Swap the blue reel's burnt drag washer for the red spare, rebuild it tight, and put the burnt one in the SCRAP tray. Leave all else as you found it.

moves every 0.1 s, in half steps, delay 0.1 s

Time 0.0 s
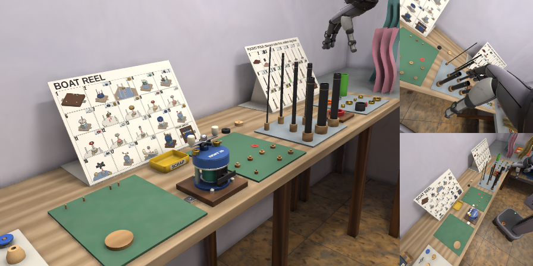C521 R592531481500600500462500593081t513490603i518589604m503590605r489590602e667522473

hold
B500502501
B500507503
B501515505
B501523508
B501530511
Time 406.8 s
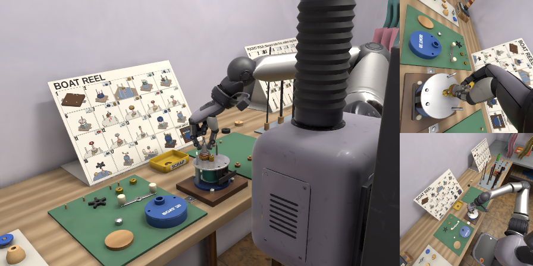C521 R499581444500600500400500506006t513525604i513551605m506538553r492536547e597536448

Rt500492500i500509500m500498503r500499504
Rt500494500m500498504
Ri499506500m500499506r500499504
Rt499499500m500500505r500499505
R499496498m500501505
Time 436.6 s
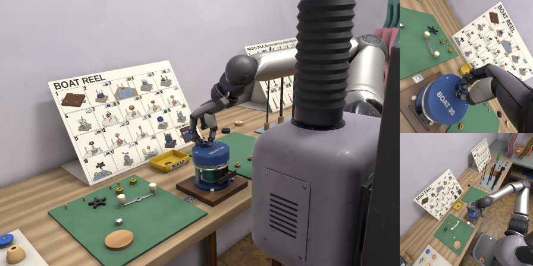C521 R500579444500600498416501554015t513525604i520554605m505553605r492536547e594532447

R499508498
R499508498
hold
R499502498
hold
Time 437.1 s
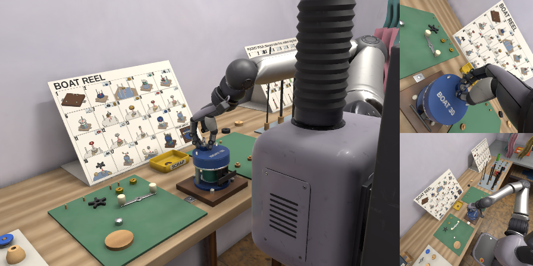C521 R500581444500600499416501554015t513526604i520554605m505553605r492536547e594532448

hold
Rt500507498i499496499m500497499
Rt501500500i500499500m500499500
Rt500499500i500502500m500502500
R499500498t500498500i500503500m500503500
Rt500497500i500504500m500504500
hold
Rt500498500m500502500r500499502
Rr500499503
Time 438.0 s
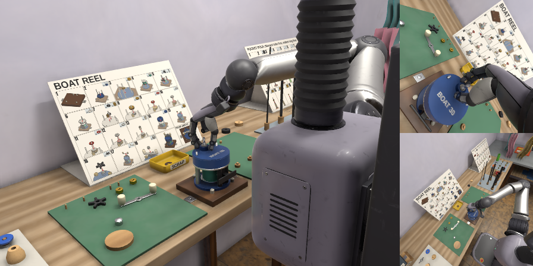C521 R500581444500600498416501554024t514521604i520558605m505557605r492536547e594532448

R499492498r500499503
R499478498
R497466499t499499500r500500502
R497460499r500499504
R499460498r500499504
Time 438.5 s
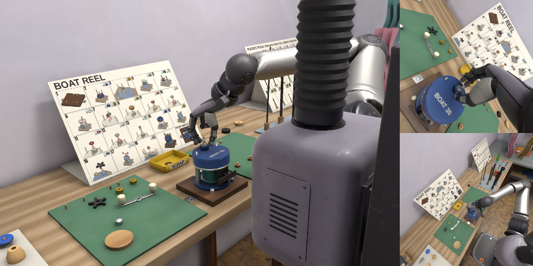C521 R500577444500600498416501554025t513521604i520558605m505558605r492535551e594532447

R499458498r500499504
R499466498r500500502
R499480498
hold
hold
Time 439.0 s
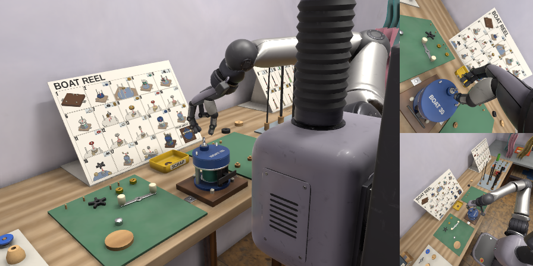C521 R500571444500600498416501554026t513520604i520558605m505558605r492534555e594529446

hold
Ri499500500
Rt500497501i499505501m500497498
Rt500487502i498515502m500486488
Rt500477500i496524500m500480474
Rt500474498i494525497m500482466
Rt500480497i494517496m501493473
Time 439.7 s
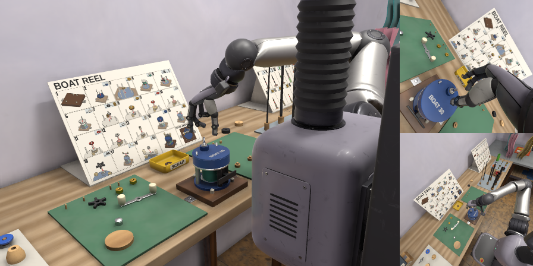C521 R500571444500600498416501554042t513505606i518577607m504541587r492534555e594529446

Rm501499484
Rm500500492
Rm500499495
hold
R488496499502498499500t500506501i500488502
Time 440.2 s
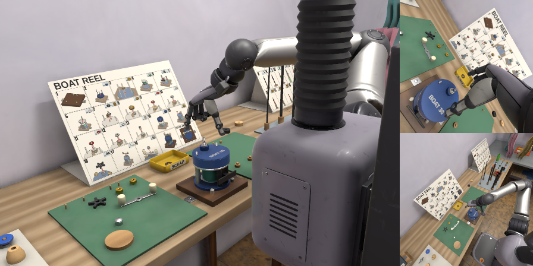C521 R500571444500600498416501554061t512489603i513589604m505537563r492534555e594529446

R463492503504488498500t500512501i500482502
R431494506504480498500t500514501e441468512
R403506507502476499500t500513500i500488500
R386522508500474500500t500512500i500489500
R377538510500474500500t500513500i500489500
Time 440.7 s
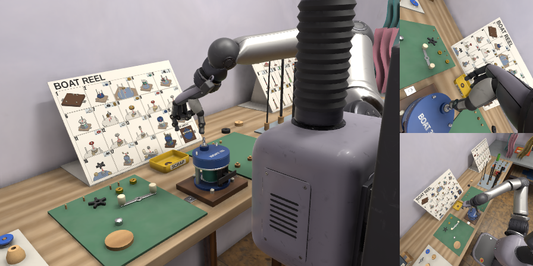C521 R488570445501600500411501545036t513505604i513570605m505536562r492534555e585524447

R377548510501474502500t500512500i500495500
R382560510501474502500t500510500i500494500
R390568508501474502500t500501500i500495499e392530516
R403576508501474502500t500499500i500498500
R420578507501474502500t500501500i500497500
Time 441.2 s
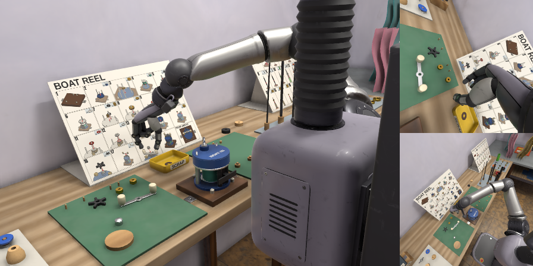C521 R462582447502600500403502526017t513518605i513559605m505536562r492534555e560523450

R442574505501474502500t501508499i501493499m500500499r500500499
R462566501501476502500t500501500i500499500m500501500r500500501
R479556502t500501500
R491544500m500500501r500500501
hold
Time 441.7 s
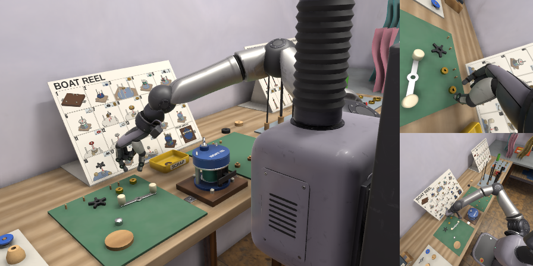C521 R452597448501600500400501510015t513520604i513557605m505537562r492534556e547532453

R499510498
Ri500501500
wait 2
R499500498
R499504498500498500500
R499512498
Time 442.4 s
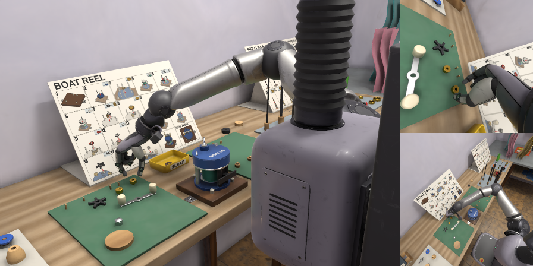C521 R452600449501600500400501510015t513520604i513559605m505537563r492534556e546533453

R501518497
R501524497e497512504
R500522496e500514504
R501516497
hold
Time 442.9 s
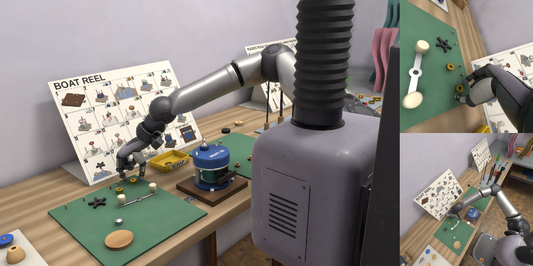C521 R452604448501600500400501509015t513520604i513559605m505537563r492534556e545535453

hold
hold
R499498498t500504500i500496500
Rt500507500i500493500
Rt500506499i500495499m500500499r500500499
Rt500510498i501491498m500500497r500500497
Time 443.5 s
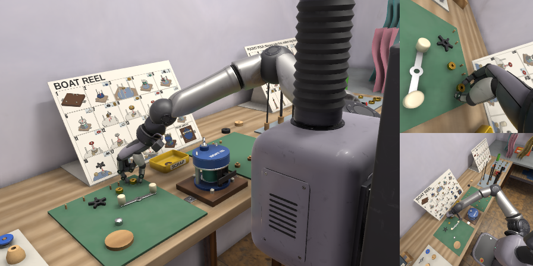C521 R452605448501600500400501509009t513524605i513555606m505536563r492534556e545536453

Rt500502500i500496500m500501500r499500500
Rt500501500i500497500
Rt501505499i501493498m500500499r500500499
Rt501510497i502490496m500500497
Rt501511497
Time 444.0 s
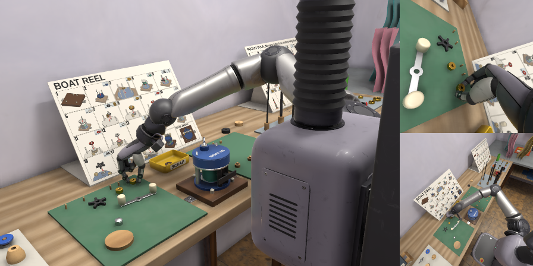C521 R452605448501600500400501509006t513525604i513551605m505537561r491534554e545536453

Rt501512496i501490497m500500497r500500498
Rm500500497r500500498
Rr500500498
Rt501510497m500500497r500500498
hold
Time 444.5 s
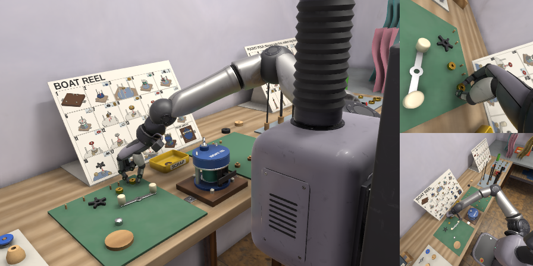C521 R452605448501600500400501509005t513527604i513552605m505537557r492534551e545536453

Ri502488496m500500498r500500498
Rm500500498r500501498
hold
R499488498
R499474498500496500500t500510497m500501499r500501498
R501456497500470500500
R504446498500440500500
